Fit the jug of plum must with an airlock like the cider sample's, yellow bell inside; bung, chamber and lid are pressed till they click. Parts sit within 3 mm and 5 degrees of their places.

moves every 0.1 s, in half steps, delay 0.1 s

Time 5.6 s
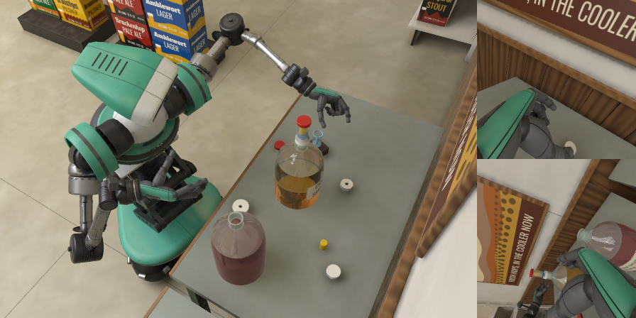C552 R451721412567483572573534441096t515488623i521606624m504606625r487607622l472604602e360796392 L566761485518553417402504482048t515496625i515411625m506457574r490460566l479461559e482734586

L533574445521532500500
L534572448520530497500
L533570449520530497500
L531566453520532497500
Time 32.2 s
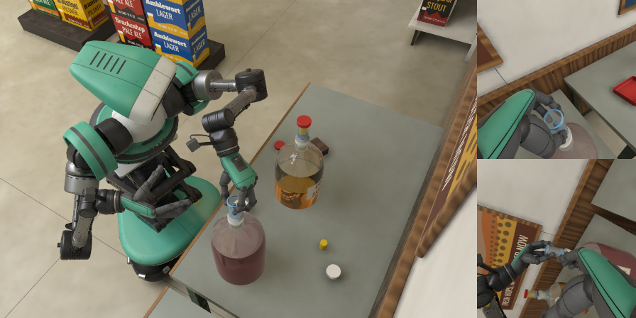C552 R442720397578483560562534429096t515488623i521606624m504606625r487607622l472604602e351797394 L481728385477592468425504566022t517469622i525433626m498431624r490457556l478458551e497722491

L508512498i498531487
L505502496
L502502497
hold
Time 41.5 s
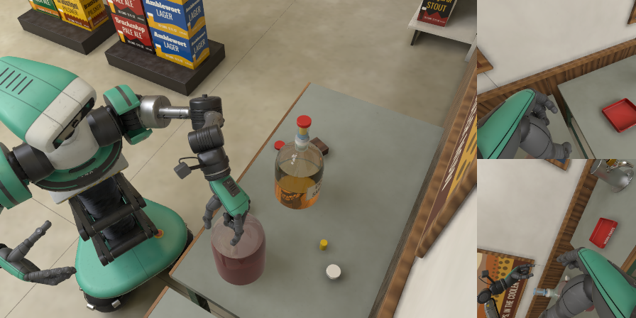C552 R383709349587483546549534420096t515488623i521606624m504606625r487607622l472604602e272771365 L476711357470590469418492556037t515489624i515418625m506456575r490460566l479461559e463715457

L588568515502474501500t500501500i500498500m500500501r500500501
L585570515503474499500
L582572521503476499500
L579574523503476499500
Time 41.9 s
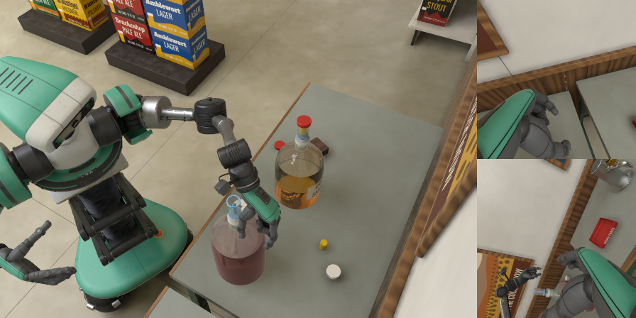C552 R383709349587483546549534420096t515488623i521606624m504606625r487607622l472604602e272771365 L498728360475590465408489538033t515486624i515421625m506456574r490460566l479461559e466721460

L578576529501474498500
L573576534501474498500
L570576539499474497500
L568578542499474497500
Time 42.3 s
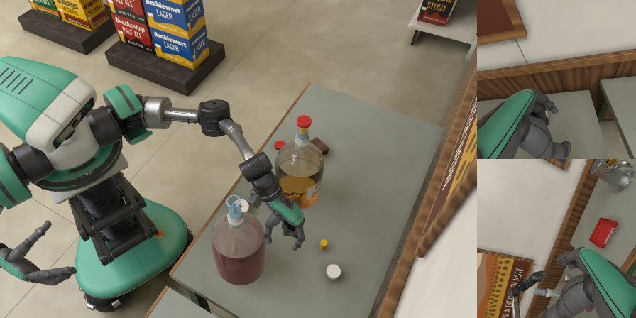C552 R383709349587483546549534420096t515488623i521606624m504606625r487607622l472604602e272771365 L515744365482591463403489521034t515487624i515420625m506456574r490460566l479461559e468727464

L564580545499476497500
L562580548500476496500
L558578553500474496500
L555578558497474496500
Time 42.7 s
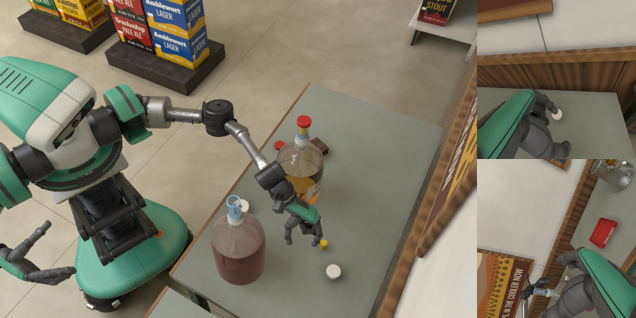C552 R383709349587483546549534420096t515488623i521606624m504606625r487607622l472604602e272771365 L529761375491591460400491503034t515487624i515420625m506456574r490460566l479461559e470734470

L550578562497474496500
L547580563498474495500
L543580563497474494500
L539580565495474493500
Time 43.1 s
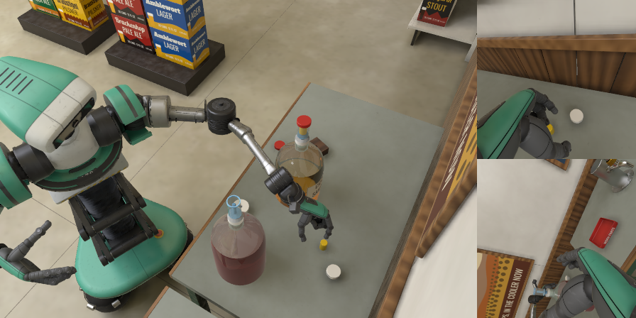C552 R383709349587483546549534420096t515488623i521606624m504606625r487607622l472604602e272771365 L540778387501591458401494484034t515487624i515420625m506456574r490460566l479461559e471739478

L532574561495474493500
L524566552493478492500
L513552535493482492500
L503536520494486494500
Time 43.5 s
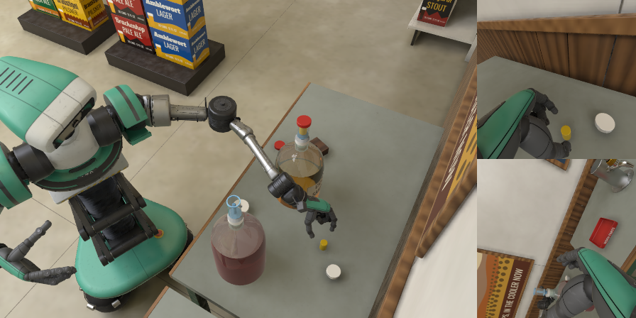C552 R383709349587483546549534420096t515488623i521606624m504606625r487607622l472604602e272771365 L547792399513589456405498468034t515487624i515420625m506456574r490460566l479461559e471745485

L500518509
L499504502498498499500
hold
hold
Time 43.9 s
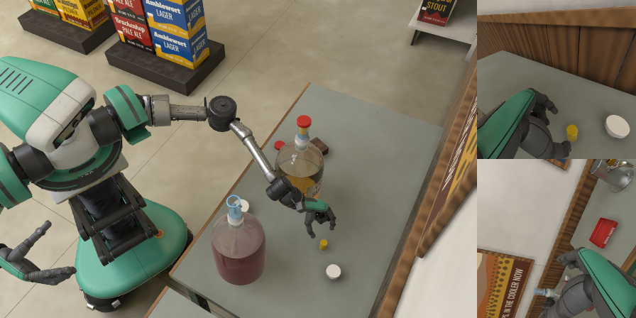C552 R383709349587483546549534420096t515488623i521606624m504606625r487607622l472604602e272771365 L549799402519587454408500461034t515487624i515420625m506456574r490460566l479461559e471746487

hold
hold
hold
L498500499
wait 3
L503512486t500495500i500505500
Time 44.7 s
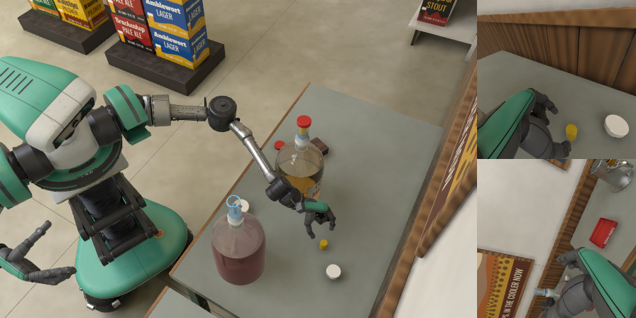C552 R383709349587483546549534420096t515488623i521606624m504606625r487607622l472604602e272771365 L548799402519587454408500461034t515487624i515420625m506456574r490460566l479461559e471746487

L505524471
L505532471t500495500i500505500
L503530481t500496500i500505500
L502520492t500496500i500505500
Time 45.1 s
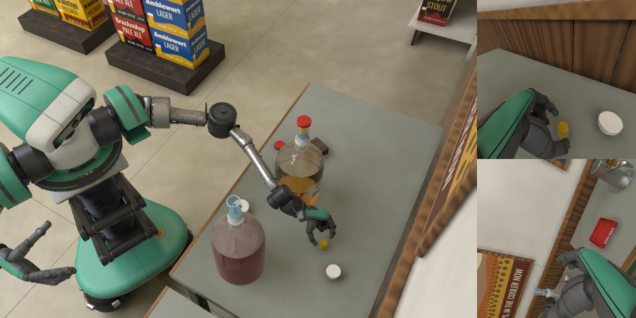C552 R383709349587483546549534420096t515488623i521606624m504606625r487607622l472604602e272771365 L549804397519587454408500461027t515482624i515425625m506456574r490460566l479461559e471748481

L499512497i500505500
L500506500t500496500i500505500
Lt499496500i499505500
Li499505500
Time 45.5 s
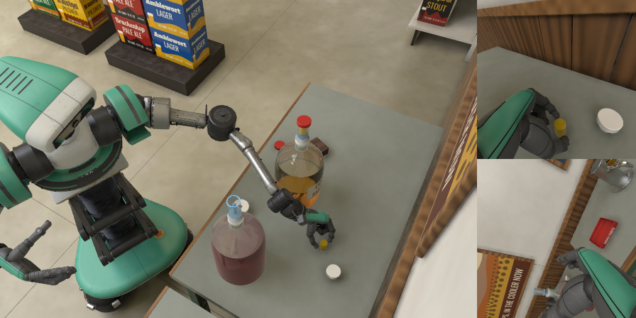C552 R383709349587483546549534420096t515488623i521606624m504606625r487607622l472604602e272771365 L550807397519587454408500461020t515478624i516430626m506456574r490460566l479461559e470750479

Lt500496500i500505500
Lt500496500i500506500
Lt500496500i500506500
L500500500t500496500i500506500
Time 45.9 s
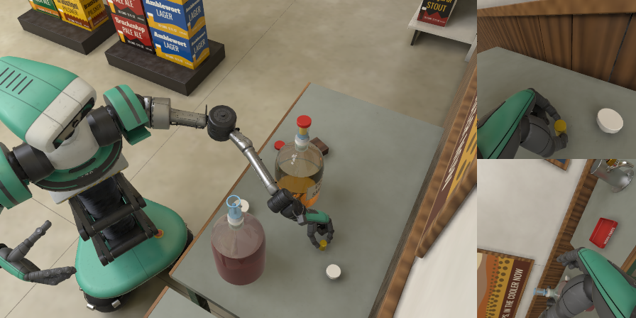C552 R383709349587483546549534420096t515488623i521606624m504606625r487607622l472604602e272771365 L550807397519587454408500461014t515474624i515436626m506456574r490460566l479461559e470750479

Lt500498500
Lt501496499i501505498m500500499r500500499
Lm500500497r500500497l500500498
L500498500t501493498i501506498
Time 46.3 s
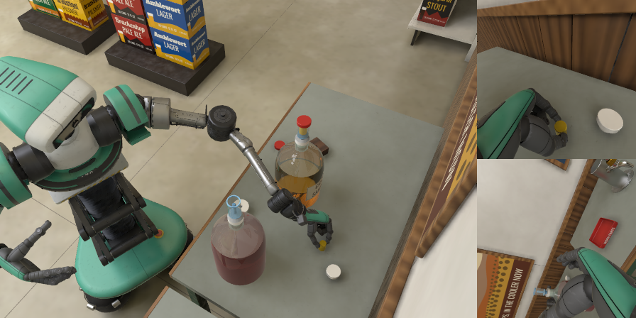C552 R383709349587483546549534420096t515488623i521606624m504606625r487607622l472604602e272771365 L550807397519587454408500461011t515473625i515439626m506456574r490460566l479461559e470750479

L500484500t500493499m500500497r500500497l501500497
L498468499500502500500m500500497r500499498
L495452502500506500500
L490436501500512500500
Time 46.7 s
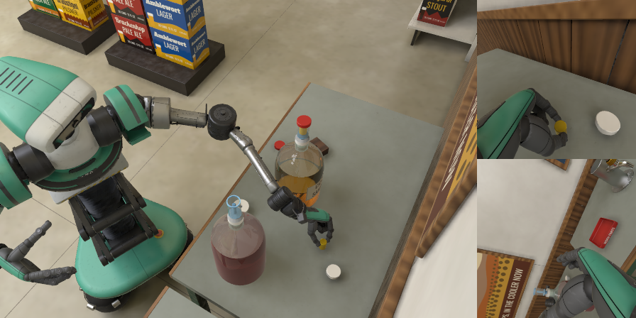C552 R383709349587483546549534420096t515488623i521606624m504606625r487607622l472604602e272771365 L549803396519587454407500462010t515473625i516439626m506456570r490460562l479460556e470749480

L480420503500516500500m500500499r499499498l500499499
L468410505500518500500e504464543
L455404507500520500500
L446404507500522500500
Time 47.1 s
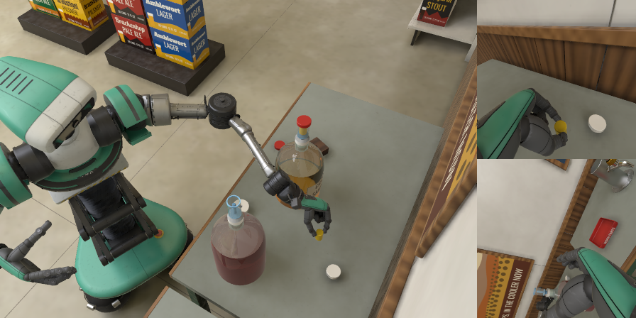C552 R383709349587483546549534420096t515488623i521606624m504606625r487607622l472604602e272771365 L544786397514586452404500473010t515473625i516439626m506456569r490459561l479460555e471743487

L442404506500522500500
L439404507502522501500
L438404509502522501500
L438404509499522502500
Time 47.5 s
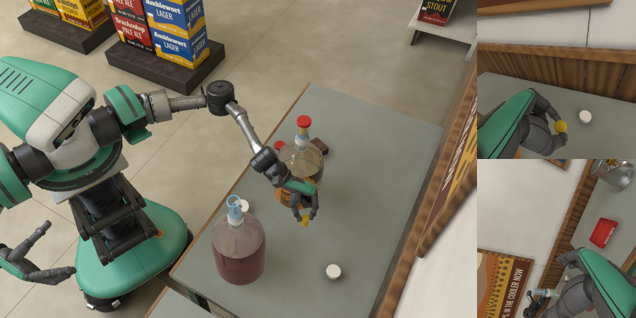C552 R383709349587483546549534420096t515488623i521606624m504606625r487607622l472604602e272771365 L533768398507587451401501486010t515473625i516439626m506456569r490459561l479459555e470738497

L441404508499520502500
L442404506500520500500
L441404504502520501500
L442404502501520503500
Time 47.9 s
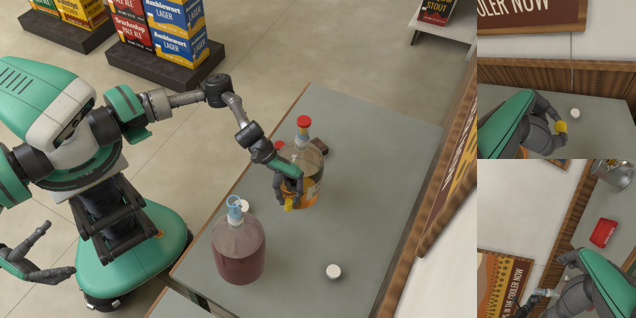C552 R383709349587483546549534420096t515488623i521606624m504606625r487607622l472604602e272771365 L519745400499587450400501503010t515473625i516439626m506456569r490459561l479459555e469734502

L439404498499520502500
L434406495500518500500e501472489
L429412492500518500500
L426418489500518500500
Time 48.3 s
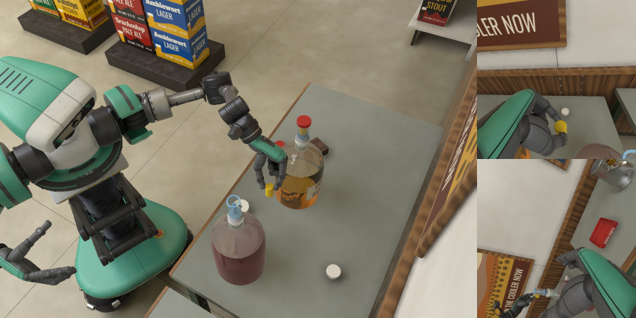C552 R383709349587483546549534420096t515488623i521606624m504606625r487607622l472604602e272771365 L507728400493587451401500515010t515473625i516439626m506456569r490459561l479459555e469729500

L428432485502516501500
L433444485502512501500
L446460486500510500500
L460474489
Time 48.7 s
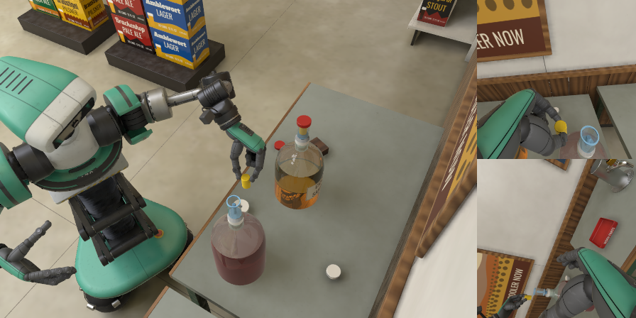C552 R383709349587483546549534420096t515488623i521606624m504606625r487607622l472604602e272771365 L490712397487587452404500526010t515473625i516439626m506456569r490459561l479459555e469724494

L478488495499504502500
Lt502494499m500500499
hold
hold
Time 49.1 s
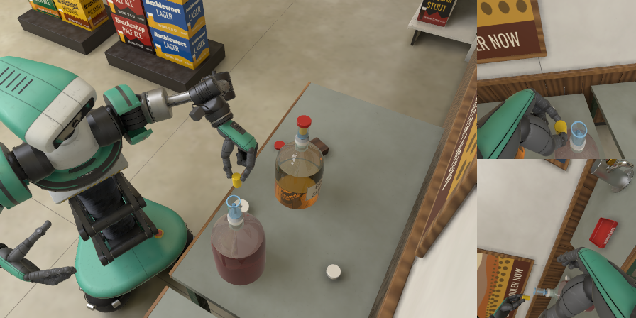C552 R383709349587483546549534420096t515488623i521606624m504606625r487607622l472604602e272771365 L486709396486587452404500529010t515473625i516439626m506456569r490459561l479459555e470722492

L495500481
L490502460
L489506455
L490508460497500501500
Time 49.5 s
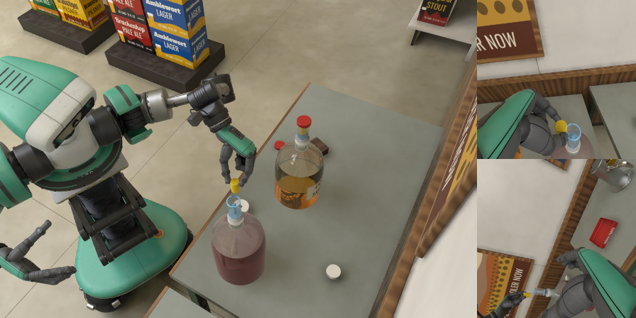C552 R383709349587483546549534420096t515488623i521606624m504606625r487607622l472604602e272771365 L485710390486587452404500529010t516473625i516439626m506456568r490459561l479459555e470722489

L493510476
L497512489
L499516497
L500518500
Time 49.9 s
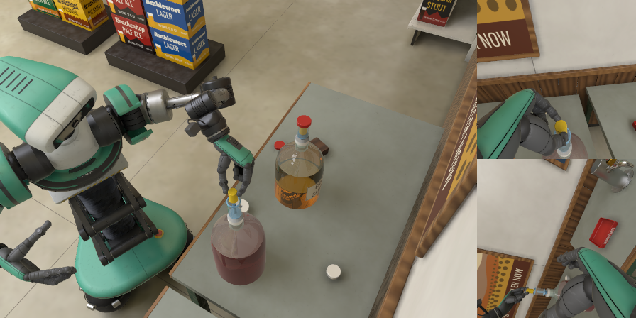C552 R383709349587483546549534420096t515488623i521606624m504606625r487607622l472604602e272771365 L483712386485586451404500529010t516473625i516439626m506456568r490459561l479459555e470722485

L500520500
L500520500
L500518500t500494499
L500512500
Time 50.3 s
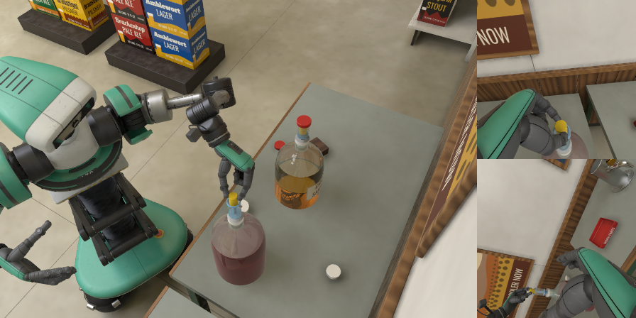C552 R383709349587483546549534420096t515488623i521606624m504606625r487607622l472604602e272771365 L484717386485586451404500529010t516473625i516439626m506456568r490459561l479459555e470724487

L500506500
hold
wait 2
L499500502t500497499i500503499
L499502502t501500500i500501500
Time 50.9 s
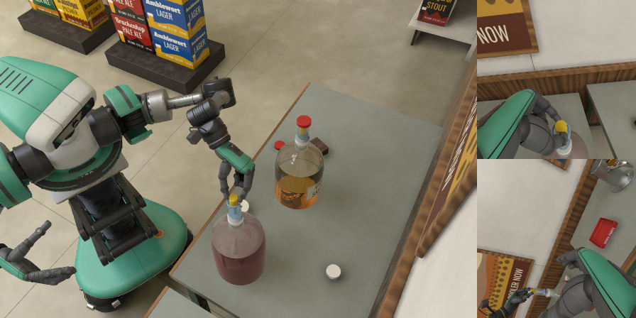C552 R383709349587483546549534420096t515488623i521606624m504606625r487607622l472604602e272771365 L484718386485586451404500529010t516473625i516439626m506456568r490459561l479459555e470724488

Lt500501500i500499500
Lt500502500i500498500
Lt500502500i500497500
Lt500503500i500497500
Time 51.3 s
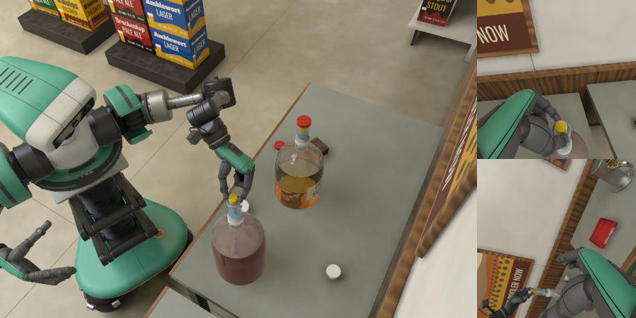C552 R383709349587483546549534420096t515488623i521606624m504606625r487607622l472604602e272771365 L484718386485586451404500529013t516475625i516438626m506456568r490459561l479459555e470725488

Lt500507500i500490500m500500502r500500502l500500502
L500498500t499505500i499490500r500501503
L500490500m500500502r500502503
L498482499t499500500m500500502r500501503l500500502
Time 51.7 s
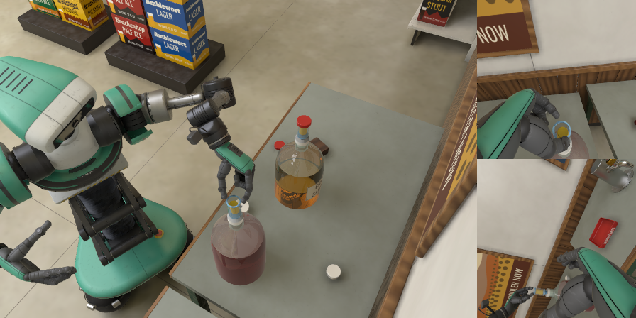C552 R383709349587483546549534420096t515488623i521606624m504606625r487607622l472604602e272771365 L484718386485586451404500529023t515480625i515428626m506456570r490459563l478460557e470725488

L498486499m500500502
Lm500500502
Lm500500502r500500501l500501501
Lm500500502
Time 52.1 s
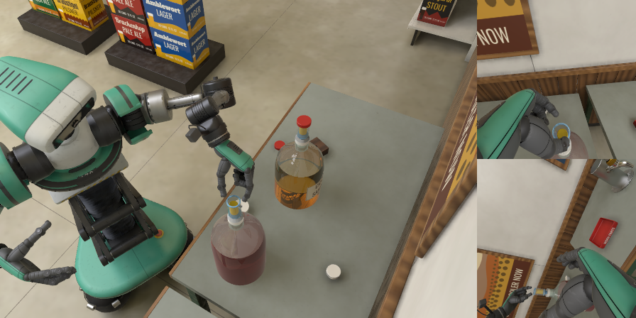C552 R383709349587483546549534420096t515488623i521606624m504606625r487607622l472604602e272771365 L483716385485586451404500529024t515480625i515426626m506456572r490460565l478460558e470724487

hold
Li500501500m500500502l501501501
L508498498508500498500t500505500i500495500
L520498493516498495500t500511500i500490500m500500501
L526498487522500494500t500516500i500485500
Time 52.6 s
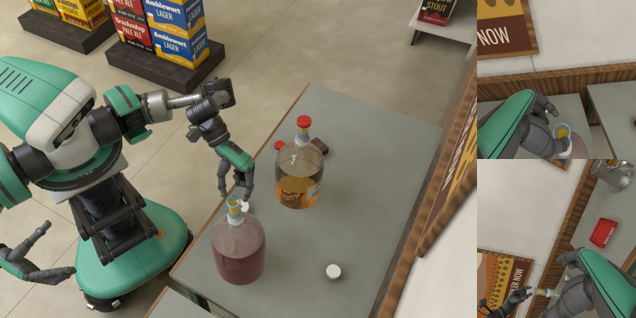C552 R383709349587483546549534420096t515488623i521606624m504606625r487607622l472604602e272771365 L484716386486587453404500529025t515481625i515426626m506456574r490460566l479461560e470723486

L527500485523500492500t500518499i500483499
L527500485522500494500t500518499i500482499
L526500487520498493500t500517498i500483498
L528500486523500492500
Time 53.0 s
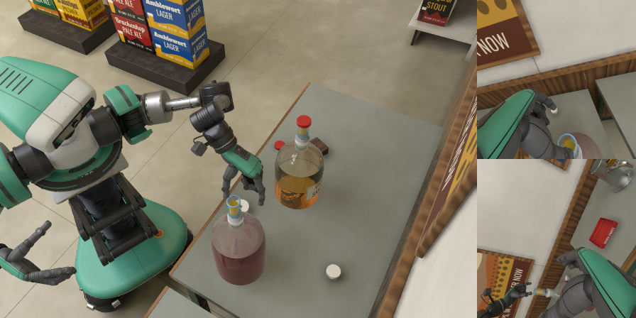C552 R383709349587483546549534420096t515488623i521606624m504606625r487607622l472604602e272771365 L490716383490594468404499529055t515500625i515405625m506456575r490460566l479461560e469719477

L532500483525500491500i501495499
L524510486519500495500
L510520494
L502524501
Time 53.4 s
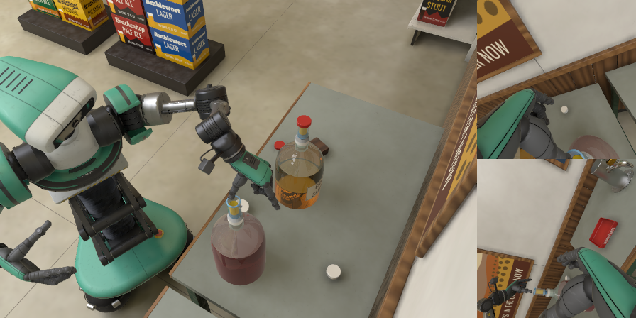C552 R383709349587483546549534420096t515488623i521606624m504606625r487607622l472604602e272771365 L496717380494598483404499529072t515512623i515394624m506456575r490460566l479461560e467715468

L501520503
L500516500
L498512499
hold
